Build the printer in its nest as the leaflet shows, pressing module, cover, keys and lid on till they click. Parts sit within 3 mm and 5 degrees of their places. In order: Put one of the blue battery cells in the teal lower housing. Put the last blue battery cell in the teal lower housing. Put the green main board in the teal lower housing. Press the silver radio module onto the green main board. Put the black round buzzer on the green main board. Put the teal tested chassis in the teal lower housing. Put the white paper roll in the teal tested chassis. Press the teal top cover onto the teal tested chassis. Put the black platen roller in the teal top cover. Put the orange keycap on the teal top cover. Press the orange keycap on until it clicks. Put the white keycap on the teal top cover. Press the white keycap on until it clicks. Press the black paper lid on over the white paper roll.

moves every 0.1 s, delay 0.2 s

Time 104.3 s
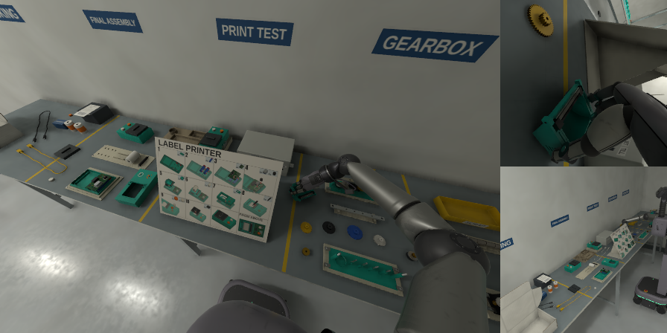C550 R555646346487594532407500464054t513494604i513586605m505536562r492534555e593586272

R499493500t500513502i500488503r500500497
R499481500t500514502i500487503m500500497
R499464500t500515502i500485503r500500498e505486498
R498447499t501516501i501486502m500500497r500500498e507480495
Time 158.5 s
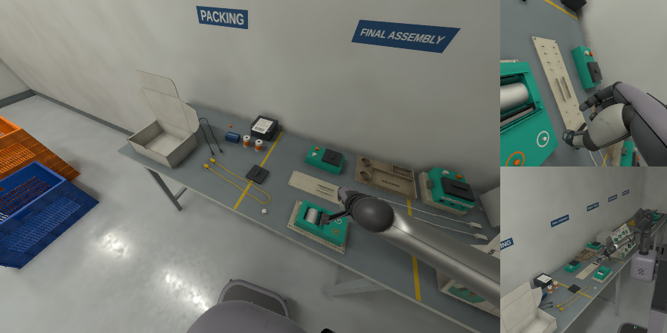C550 R577625317523597504511494599019t512518605i513563605m505536563r492534556e610571233

R535513517502464493500t502522493i503477493m500500498r500500498
R534512516502466493500t500502500i500497500m499500500r499500500
R533511515502467493500t501511498i501491498m500500499r500500499
R532510515502468493500t499490503i498510503m500500501r500500501
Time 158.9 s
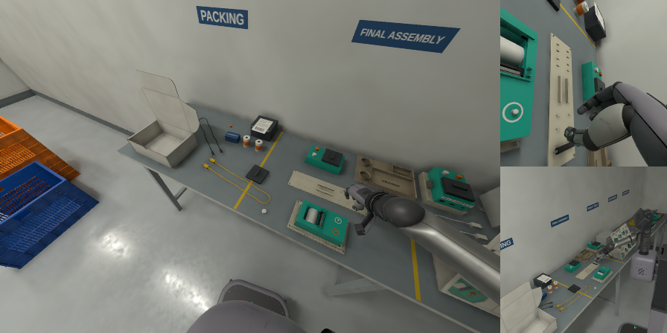C550 R591630324526595517462494592000t514530601i515547602m505536561r492534555e610572226

R531511516502469493500
R531511516502469494500
R530510515502469494500
R523511512502474495500
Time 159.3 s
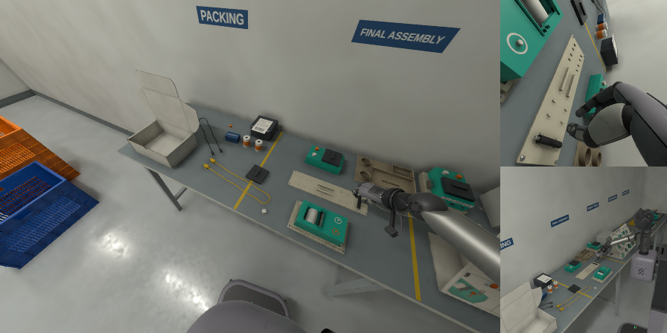C550 R603634330525593529430497571010t513523604i513555605m505536562r492534555e610572233

R514513508502483497500
R506512504501492498500i500501500e498510511
hold
hold
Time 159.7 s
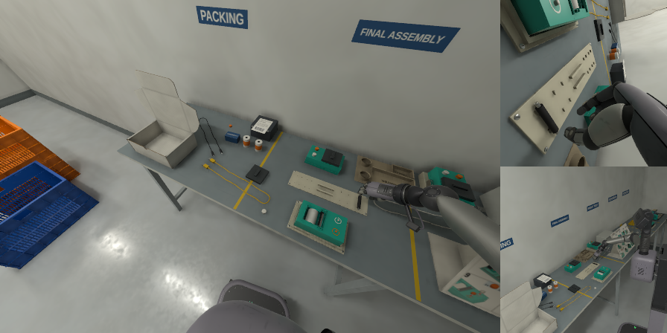C550 R611639334520591537413499549013t513521604i513557605m505536562r492534556e609576240

hold
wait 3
R499498499
hold
hold
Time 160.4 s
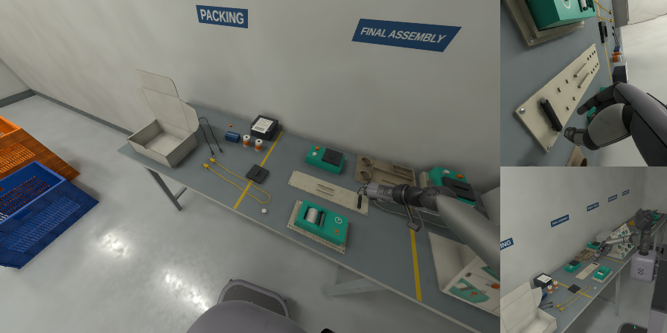C550 R612640334520591537412500548013t513521604i513558605m505536562r492534556e609576241

hold
R498508500500499500500
R498516500
R498522501
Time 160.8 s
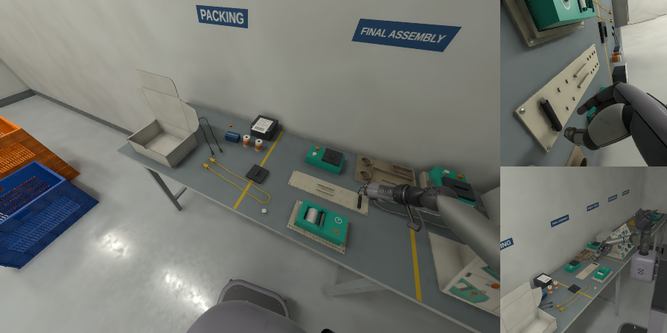C550 R612640334520591537412500548013t512521604i513558605m505536562r492534556e609576241

R499522500500499500500
R499517500
R499513500
hold
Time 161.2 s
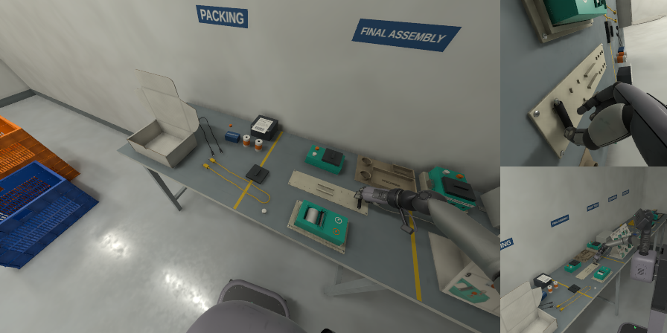C550 R611647334520591537412500547013t513521604i513558605m505536562r492534556e608578242

hold
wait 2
Rt500505500i500496500
hold
Rt500505500i500496500
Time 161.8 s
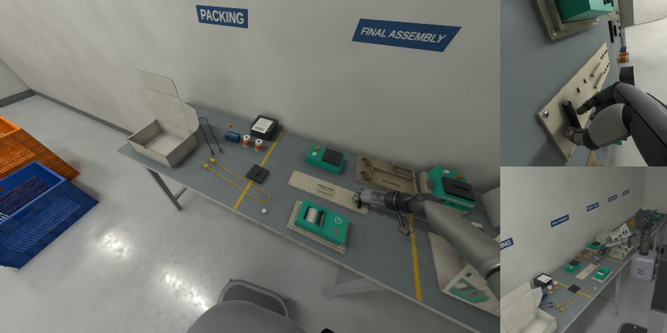C550 R611649334520591537412500547013t513521604i513557605m505536562r492534556e608580244

Rt500504500i500496500
Rt500504500i500496500
Rt500504500i500496500
Rt500504500i500495500
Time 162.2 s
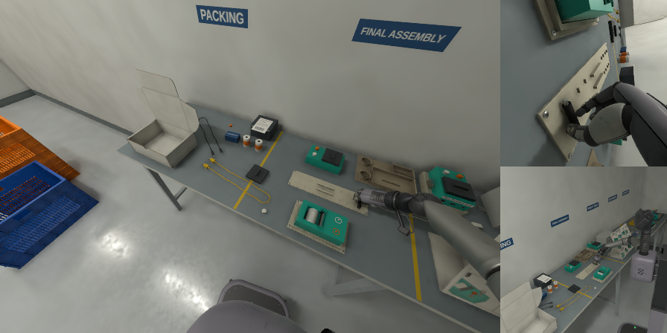C550 R611649334520591537412500547005t513527604i513553605m505536562r492534556e608580243

Rt500501500i500499500
Rt501506498i501494498m500500499r500500499
R499500500t501511496i502489496m500500497r500500497
Rt501514495i502487495
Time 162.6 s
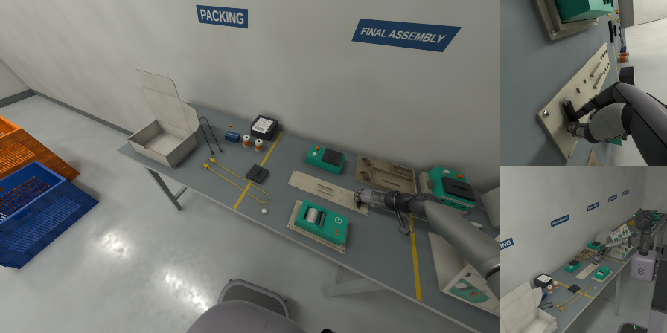C550 R611649334520591537412500547002t513529605i513550606m505536562r492534556e608580244

Rm500500497r500500498
R499493500t501514495i502486495m500500497r500500498
R499482500r500500498
R496465498500500499500t502514495m500500497r500500498
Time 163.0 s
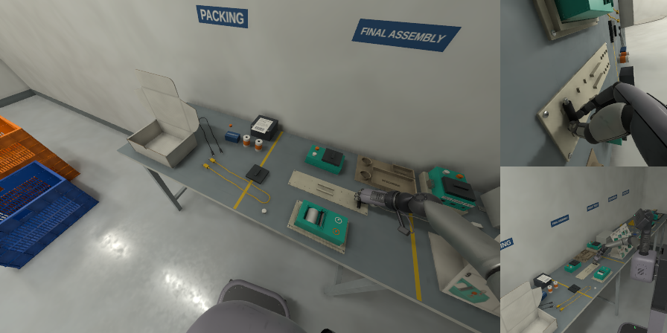C550 R611649334520591537412500547000t513530604i513549605m505537559r492534553e608579244

R490452495
R477452490499500497500m500500497r500500498
R458466482497500495500
R443483475496500493500
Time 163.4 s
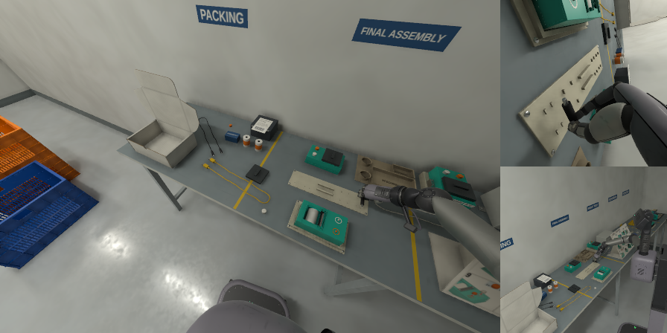C550 R609637333520590537412501547000t513530604i513548605m505537556r492534550e609573238

R435493472496500493500m500501498r500501498e502496478
R433497471497500494500e501500484
R433499471497501494500
R435500472496501494500
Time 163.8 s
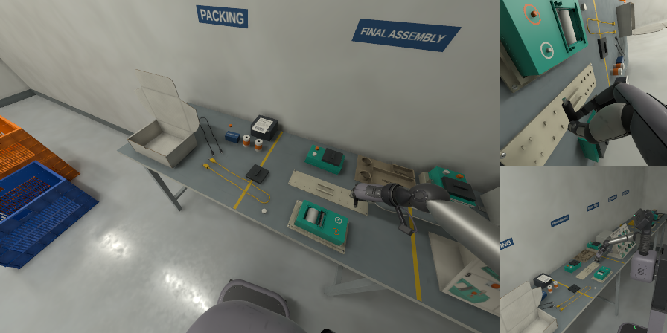C550 R590631325528590533412510546000t513530604i513548605m505537553r492535548e610571230

R439500474496500494500r500501499
R452504480497500495500
R470511487
R486513494
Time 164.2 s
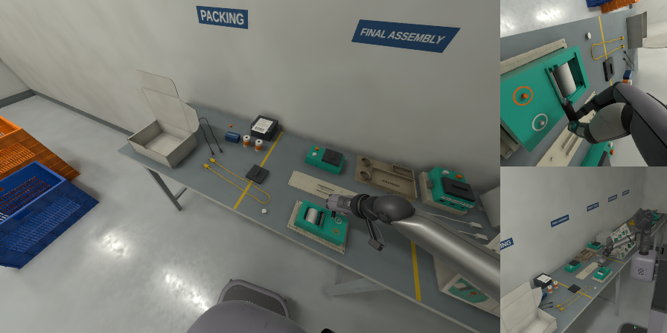C550 R568631315535589529413519546000t513530604i513548605m505538553r492535547e610570232

hold
hold
R499500500
hold
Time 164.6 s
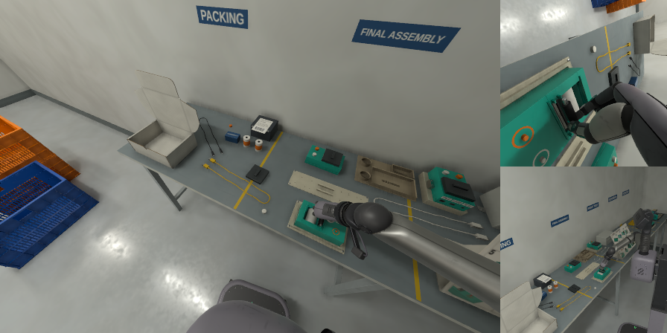C550 R563635313536589528414520546000t513530604i513548605m505538553r492536547e610570234

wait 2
R500500500500501500500
R500501501
R500502501500502500500
R499503500
R499504500
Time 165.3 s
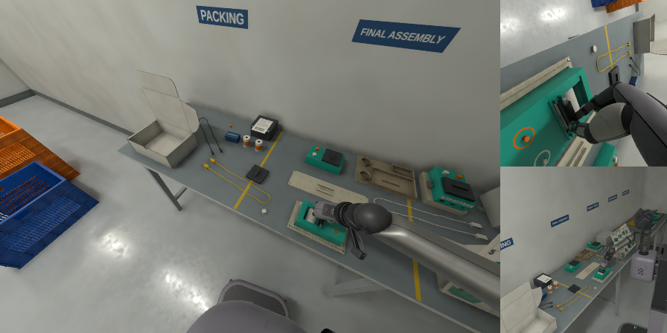C550 R563635313536589528414520547000t513530604i513548605m505538553r492536547e610571234

R499506500
R499506500
R499506500
hold
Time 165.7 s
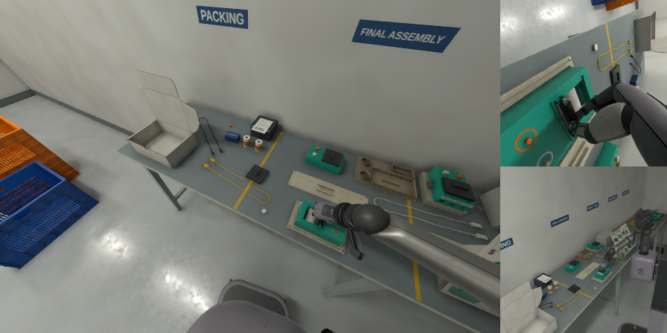C550 R563637313537589528415520548000t513530604i513548605m505538553r492536547e610571235

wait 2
Rt502511496i502490496
Rt501504499i501497499
Rt500499500i500501500
Rt500498500i500502500
Rt500497500i499503500
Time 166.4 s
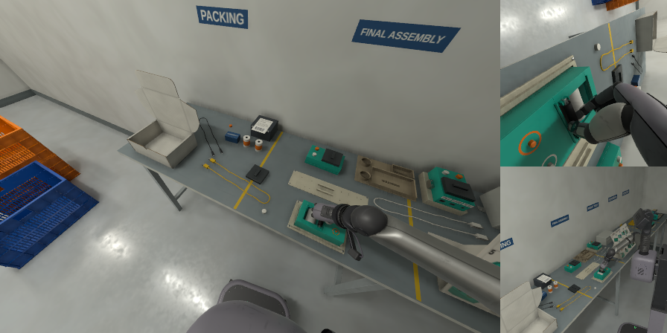C550 R563638313537589528415520548001t513530604i514549605m505538553r492536547e610571235

Rt500496500i499504500
Rm500500502r500499502
Rm500499504r500499504
Rm500498505r500498505
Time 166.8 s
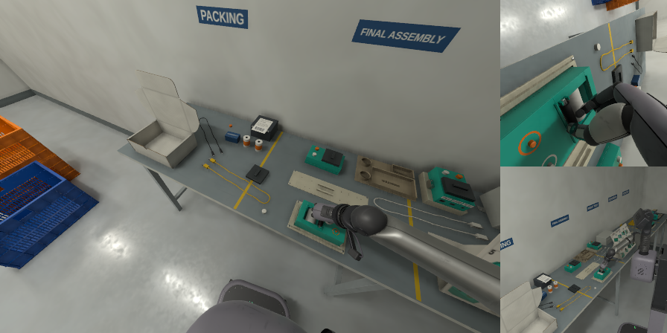C550 R563638313537589528415520548007t513526604i513553606m505538553r492536547e610571235

Rt500499500m500499505r500499505
R500498500r500499505
R500488500m500501503
R504477503m500501503r500500502
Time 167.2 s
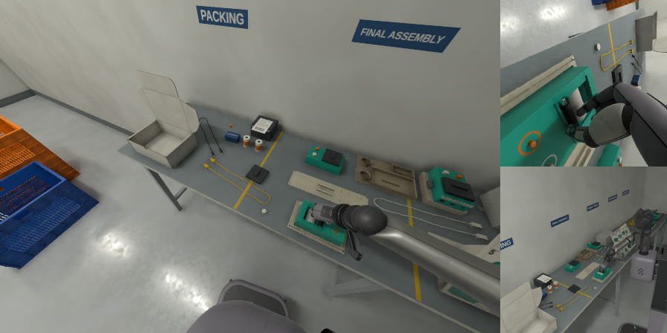C550 R563638313537589528415520548008t513524604i512555606m505536558r492534553e610571235

R518474513501503501500m500500502
R535478524502506503500m500500502
R549484533503508504500e500499498
R555487538503509504500e500501504
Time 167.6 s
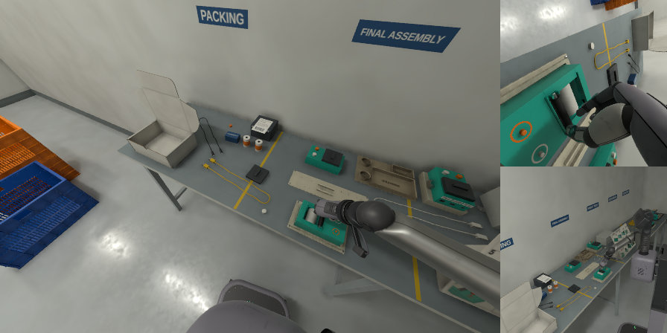C550 R566632315537589528415520548009t512524604i512555606m506537561r492534555e610570233

R556489539504509504500
R556489539504510504500
R557489539504510504500
R557489539504510504500
